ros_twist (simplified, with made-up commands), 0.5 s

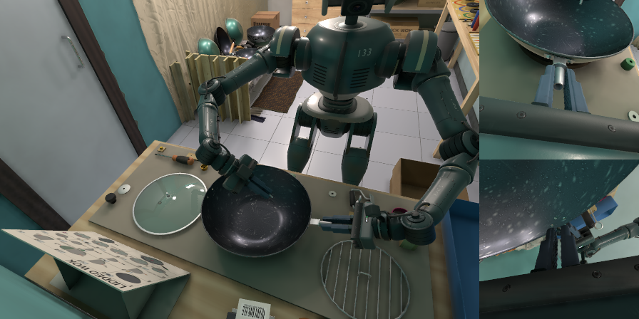R 558 -118 141, -1 82 -58, -95 18 27, 7. L 579 66 104, 0 -91 -42, -100 0 0, 14. Base. Camera 1004 55 748, -63 -35 -69, -40 91 -10

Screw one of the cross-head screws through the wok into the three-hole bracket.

right_twist: {linear: {x: 0.039, y: 0.129, z: -0.079}, angular: {x: 0.22, y: -0.23, z: 0.15}}
right_gripper: {position: 0.005}
left_twist: {linear: {x: 0.000, y: 0.000, z: 0.000}, angular: {x: 0.00, y: 0.00, z: 0.00}}
left_gripper: {position: 0.000}
cmd_vel: {linear: {x: 0.000, y: 0.000}, angular: {z: 0.000}}
